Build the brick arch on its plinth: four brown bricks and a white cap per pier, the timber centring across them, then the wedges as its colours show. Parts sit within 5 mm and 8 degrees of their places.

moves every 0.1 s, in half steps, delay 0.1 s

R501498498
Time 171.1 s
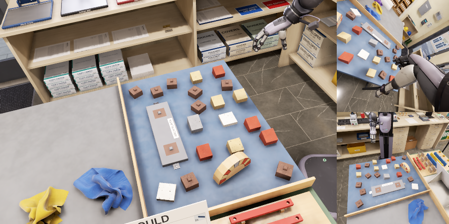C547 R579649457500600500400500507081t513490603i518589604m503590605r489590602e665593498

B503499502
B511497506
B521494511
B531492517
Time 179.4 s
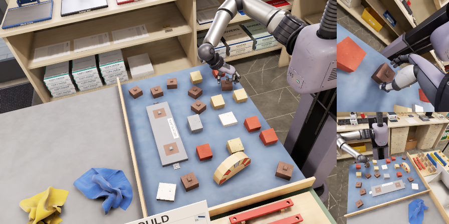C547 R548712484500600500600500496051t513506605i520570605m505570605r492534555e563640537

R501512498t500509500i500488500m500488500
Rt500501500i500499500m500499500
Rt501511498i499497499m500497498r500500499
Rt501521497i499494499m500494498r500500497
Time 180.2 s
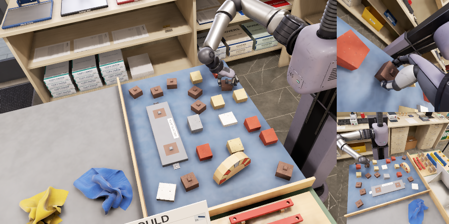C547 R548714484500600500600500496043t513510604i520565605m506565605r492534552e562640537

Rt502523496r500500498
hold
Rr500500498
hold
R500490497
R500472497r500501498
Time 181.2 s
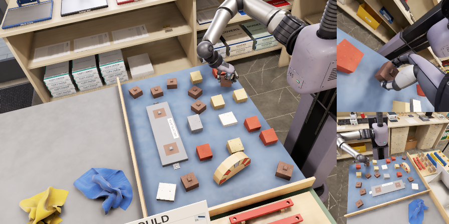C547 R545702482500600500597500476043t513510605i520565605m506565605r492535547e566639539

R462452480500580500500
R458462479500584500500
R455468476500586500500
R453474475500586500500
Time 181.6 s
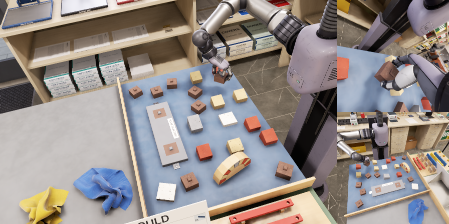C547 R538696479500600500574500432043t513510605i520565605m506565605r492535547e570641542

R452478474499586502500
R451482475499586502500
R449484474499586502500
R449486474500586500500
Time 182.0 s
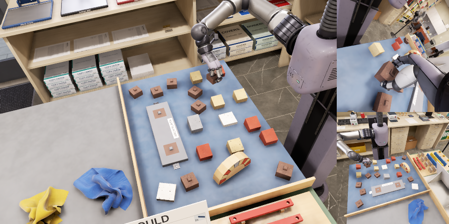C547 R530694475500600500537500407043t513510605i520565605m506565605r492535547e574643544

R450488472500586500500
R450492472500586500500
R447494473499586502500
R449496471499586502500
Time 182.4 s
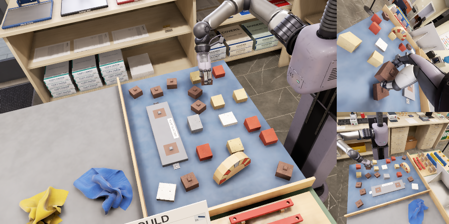C547 R520692471500600501481501402043t513510605i520565605m506565605r492535547e575644545

R449496471497586500500
R449498471497586500500e480482489
R447498473499586502500e468472479
R449500471499586502500e460464473
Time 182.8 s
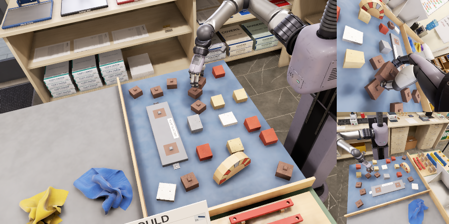C547 R512693467500600501440501420043t513510605i520565605m506565605r492535547e572640543

R449500471499588502500e451454462
R449502471499588502500e441450449
R438506468499578502500e431450436
R419508460499562502500
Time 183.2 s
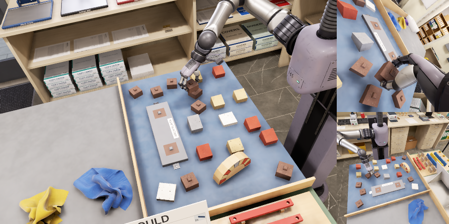C547 R503693462500600501409501458043t513510605i520565605m506565605r492535547e562632535

R400514449499540502500
R384522439499522502500
R378526437
R386530440e433516399
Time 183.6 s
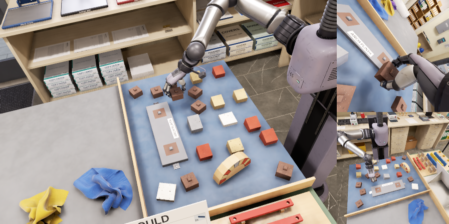C547 R482698452500600501403500475043t513510605i520565605m506565605r492535547e548627517

R406528451e447526416
R433528466
R458522479
R480516489
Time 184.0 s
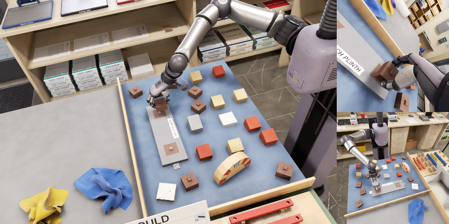C547 R471702446500600500403500476043t513510605i520565605m506565605r492535547e540631505

R492508494
R498504499500500500500
R501500498
hold
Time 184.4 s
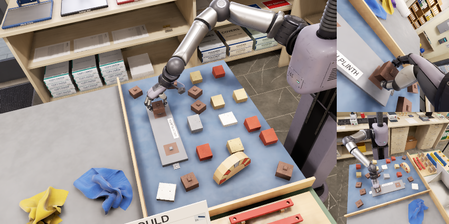C547 R469704446500600500403500475043t513510605i520565605m506565605r492535547e539632503

hold
hold
R503496500
R504496501
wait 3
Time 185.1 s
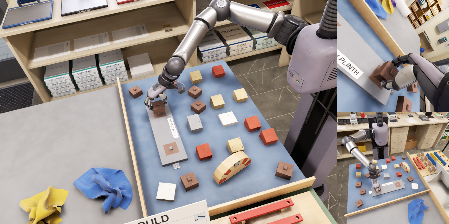C547 R469704446500600500403500475043t513510605i520565605m506565605r492535547e540632504

R501512498
R501526498500498500500
R501532498
R503528500
R503516500
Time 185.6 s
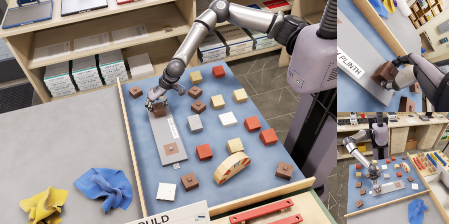C547 R469708446500600500403500475043t513510605i520565605m506565605r492535547e539634503

R504508498
hold
R501500498
hold
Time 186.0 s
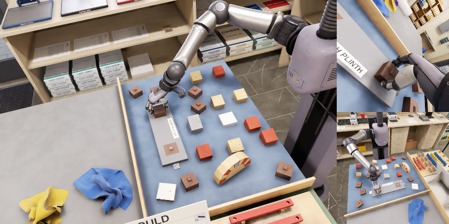C547 R469710446500600500403500475043t513510605i520565605m506565605r492535547e539634503

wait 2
Rt501512499i500494499m499494499
Rt500499500i500499500m500499500
R503496500t500499500i500502500m500501500
R503492500t500498500i500503500m500503500
R501476498t500497500i500504500m500504500
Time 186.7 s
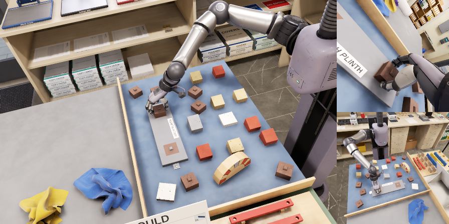C547 R469710446500600500403500475047t513507605i520567605m505567605r492535547e539634503

R506456499t500493500i500508500m500509500r500499502
R518436507t500494500i500508500m500509500r500499504e517476530
R535428521500504500500t500497500i500506500m500506500r500499505e527468546
R556440538500522500500r500499505e536466558
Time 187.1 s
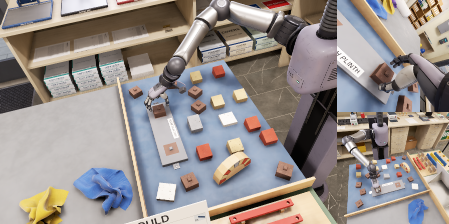C547 R472701448500600500403500475062t513501605i520575605m505576605r492534551e541630507

R576458552500544500500t500501500r500500504
R587476558500560500500r500500503
R590486561500568500500t500502500i500499500m500499500
R589494562500570500500t500504500i500497500m500497500
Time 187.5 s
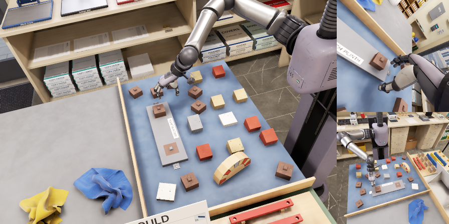C547 R485696457500600499400500505062t513502605i520576605m505576605r492534555e548625516

R589498562500572500500t500501500i500499500m500499500e526494534
R589502562502572501500e523500532
R587506561503572500500
R581512556501566498500
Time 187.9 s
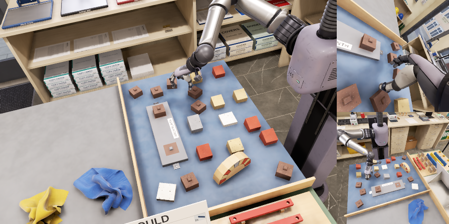C547 R500696468499600499411500545059t513503605i520575605m505575605r492534555e552625522

R569516548501556498500
R553522536501540498500
R537524525501526498500
R520522514
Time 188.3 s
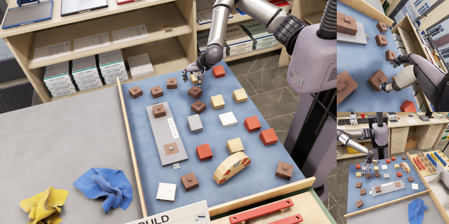C547 R510700475500600499427500568059t513503605i520575605m505575605r492534555e553626524

R509514505
R504508501
hold
hold
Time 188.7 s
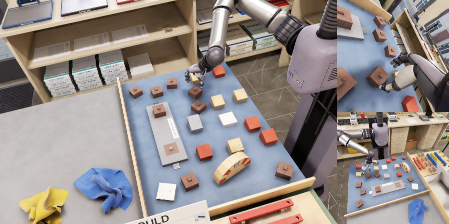C547 R511701476500600500428500569059t513503605i520575605m505575605r492534555e553626524

hold
hold
hold
R500498497
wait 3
R500524500502502501500
R498550499502506501500
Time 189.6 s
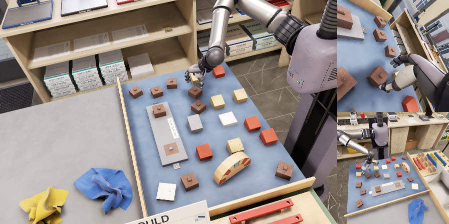C547 R511703476500600500428500569059t513503605i520575605m505575605r492534555e553626524

R500564497e474526479
R500560497t500504500i500495500m500496500e479528485
R501544498t500511500i500488500m500488500
R503526500t500511500i500488500m500488500
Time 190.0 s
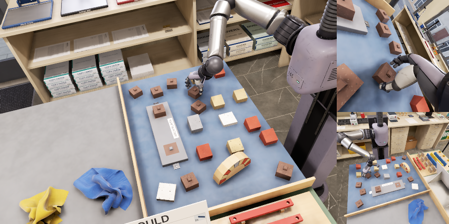C547 R510713476500600500429500571046t513509605i520567605m505568606r492534555e549631520

R501512498t500511500i500488500m500488500
Rt500503500i499499500m500499500
Rt501512499i499495499m500496498r500500499
Rt501520497i499492498m499492497r500500497
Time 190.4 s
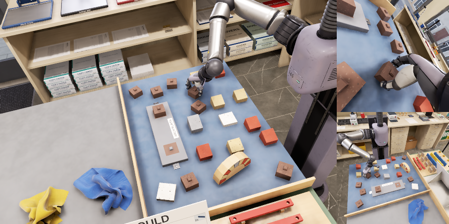C547 R510714476499600500429499571044t512510605i520566605m506566605r492534555e548631520

Rt502522496i499489498m499490497
Rt502523495i499488498m500489497
Rr500500498
Rt502522496r500500498
Rr500500498
hold
Rr500500498
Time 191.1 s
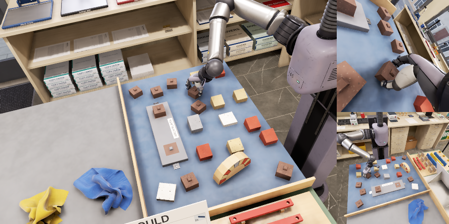C547 R510714476499600500429500571043t513511604i520566605m506566605r492534549e548631520

hold
R501490498
R503470497r500501499
R495440483500494500500
R489410460500484500500
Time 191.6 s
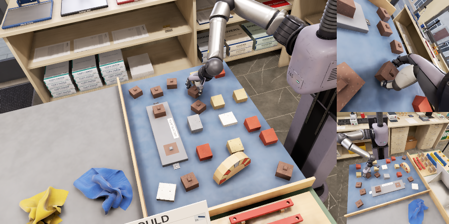C547 R510710475500600500429500570043t513511604i520566605m506566605r492535548e549629521

R477400430500472500500r499501499
R466412403500460500500e487458456
R458434381500452500500e475468436
R454458370500448500500e466480421
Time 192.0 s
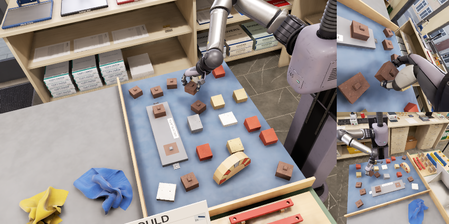C547 R504694458500600500414500551043t513511604i520566605m506566605r491536547e548622514

R452478363500446500500e464490414
R452492360500446500500e462502410
R452502360499446502500e465510410
R452510360499446502500e468520407
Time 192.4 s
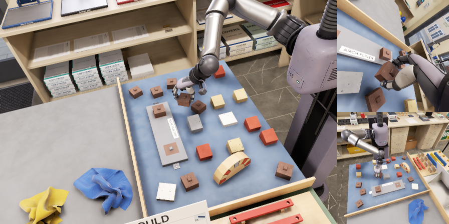C547 R496693438500600500403500525043t513511604i520566605m506566605r491536547e542621499

R452516360499446502500e471528406
R452522360499446502500e475536404
R454528367499448502500e478546407
R456532377499450502500e484552412
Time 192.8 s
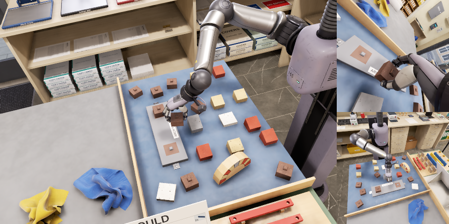C547 R488696414500600501400500494043t513511604i520566605m506566605r491536547e537627482

R463534397499460502500
R472532423499474502500
R482528452
R492520475
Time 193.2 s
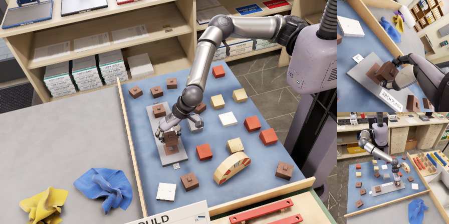C547 R482702399500600500403500476043t513511604i520566605m506566605r491536547e536634470

R498512490
hold
hold
hold
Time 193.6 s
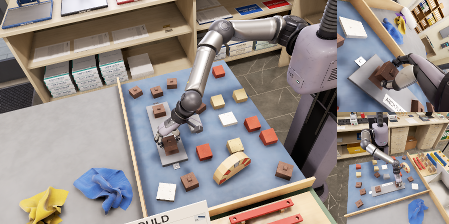C547 R482704398500600500403500475043t513511604i520566605m506566605r491536547e536636469

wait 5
R506510502
R506524502500498500500
R506530502
R504526501
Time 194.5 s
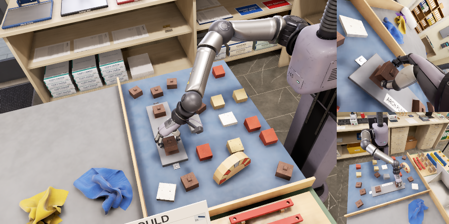C547 R482707398500600500403500475043t513511604i520566605m506566605r491536547e536637469

R504516498
R503508500
R503504500
hold
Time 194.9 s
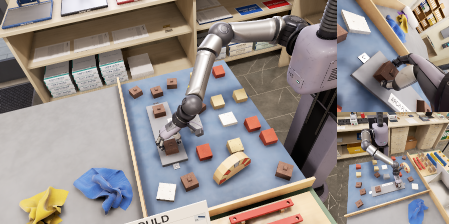C547 R482710398500600500403500475043t513511604i520566605m506566605r491536547e536638468

hold
Rt501511499i500494499m499494499
R503498500t500499500i500499500m500499500
R503496500t500499500i500501500m500501500
R503492500t500498500i500503500m500503500
R503474500t500497500i500504500m500504500
R502454504t500493500i500508500m500508500r500499502e500482513
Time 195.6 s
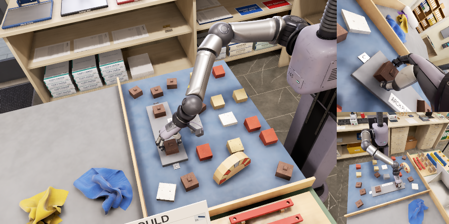C547 R482708398500600500403500475049t513507605i520569605m506569605r491536547e536637469

R501438524t500494500m500507500r500499504e501468534
R503434554500502500500t500497500r500499505e500462560
R502444592500504500500r501499505e503458591
R504460622500506500500t500501500r501499504e509464613
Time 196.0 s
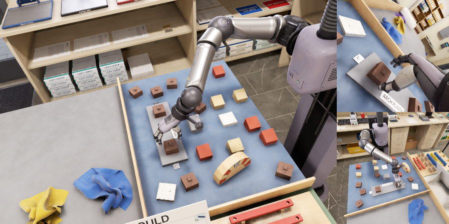C547 R482700404500600500403500475061t513502605i520575605m506575605r491534552e536631478

R504476640500508500500e517470622
R505486646501510498500e525480624
R506492647501512498500m500499500r500500501e532490622
R505494649501512498500e539498620
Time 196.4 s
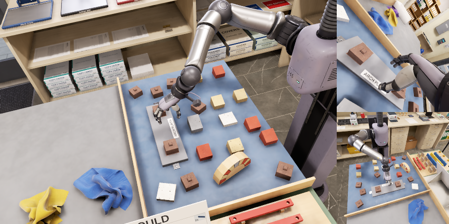C547 R482695431500600500402500481060t513503605i520575605m506576605r492533555e540627499

R505496649500512500500e546504618
R505498649500512500500e554510614
R506500647500512500500e557518604
R505502646501512498500e564524599
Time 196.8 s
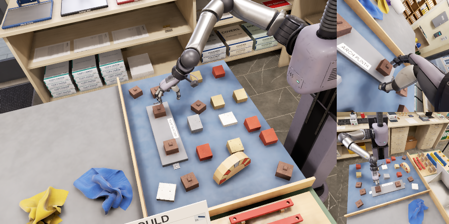C547 R483695453500600499401500487060t513503605i520575605m506575605r492533555e548629519

R505506646501512498500e568530591
R503508645503512500500e570540585
R504512635502512501500e566540572
R505516617500510500500e560536556
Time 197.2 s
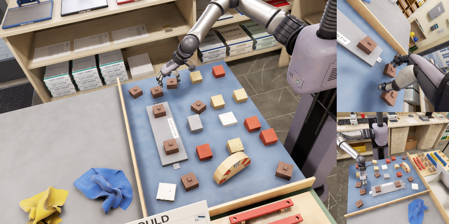C547 R483696479500600500400500494060t513503605i520575605m506575605r492533555e560635534

R503520588e545530539
R503522559501504498500e527528524
R502518533e515514513
R500514516e508506506
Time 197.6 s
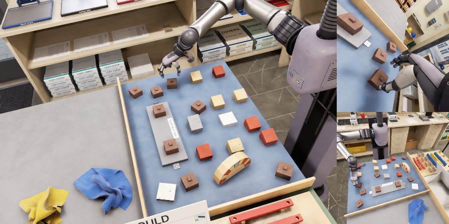C547 R484700493500600500400500498060t513503605i520575605m506575605r492533555e566639539

hold
hold
hold
hold
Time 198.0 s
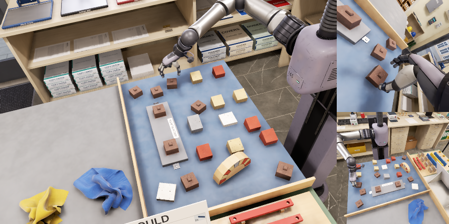C547 R484701495500600500400500498060t513503605i520575605m506575605r492533555e566639539

hold
hold
R501500496
hold
hold
R500498497
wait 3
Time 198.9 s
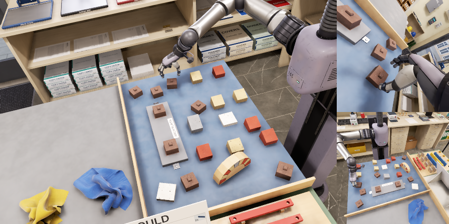C547 R483701494500600500400500498060t513503605i520575605m506575605r492533555e566639539

R504524498
R504548498500502503500
R504564498
R503560497t500504500i500495500m500496500
R501544498t500512500i500487500m500488500
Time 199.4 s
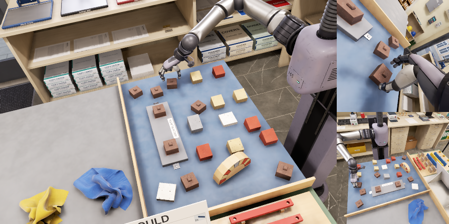C547 R484709494499600500400499499059t513503605i520575605m506575605r492533555e564640538

R501528498i500487500m500488500
R501512498t500511500i500488500m500488500
Rt500503500i499499500m500499500
Rt501512498i499496499m500496498r500501498
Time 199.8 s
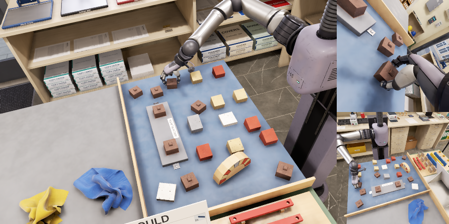C547 R483713494499600500400499499044t513509605i521566606m506566606r492533555e563641537

Rt501521496i499492498m499492497r500500497
Rt502522496i499489498m499490497
Rt502522496i499487498m499488497r500500498
Rr500500498
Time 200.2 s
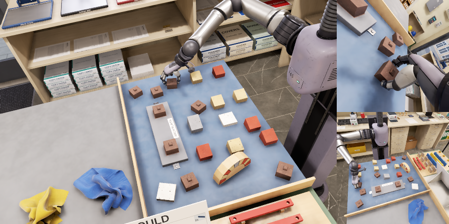C547 R484714494499600500400499499043t513511604i520566605m505566605r492534552e563641537

Rr500500498
Rr500500498
hold
Rr500500498
hold
R503492500
R503478500r500501499
R497450487500498500500
